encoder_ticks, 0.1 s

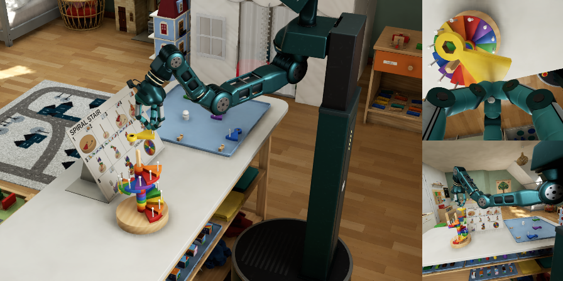R joints -59 79 68 -11 -107 -172, 405 487 345, 2 0 -100, -73 -68 -2, 0, tips 0 -7 152, 5 3 152, -8 5 152. Torso joints 506. Base. Camera -401 1995 1327, 31 -79 -52, -93 -37 1
1382,2945,2824,1920,831,96,0,0,-7,152,5,3,152,-8,5,152,506,0,0,2048

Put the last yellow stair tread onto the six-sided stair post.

1352,2955,2796,1905,839,114,0,-1,4,145,-9,-3,143,7,-6,141,506,0,0,2048
